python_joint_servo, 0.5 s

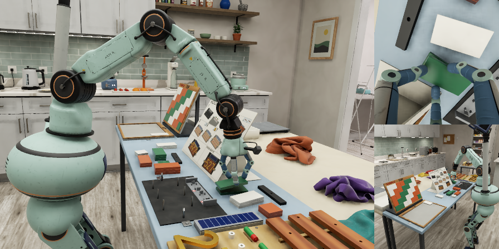R joints 37 45 90 17 32 138, 471 -346 854, 17 -2 -99, -98 14 -17, 44, tips 0 -27 145, 28 14 146, -29 14 146. Torso joints 290. Base. Camera -66 -1098 1232, 41 89 -21, 91 -41 3
arm.servo_j([0.647, 0.791, 1.565, 0.293, 0.558, 2.408])
arm.gripper.move(0.044)
arm.move_thumb(0.000, -0.027, 0.145)
arm.move_index(0.028, 0.014, 0.146)
arm.move_middle(-0.029, 0.014, 0.146)
torso.move(0.290)
base.move(0.000, 0.000, 0.000)

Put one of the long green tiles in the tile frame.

arm.servo_j([0.610, 0.516, 1.960, 0.377, 0.466, 2.146])
arm.gripper.move(0.025)
arm.move_thumb(0.000, -0.021, 0.143)
arm.move_index(0.016, 0.009, 0.142)
arm.move_middle(-0.015, 0.009, 0.142)
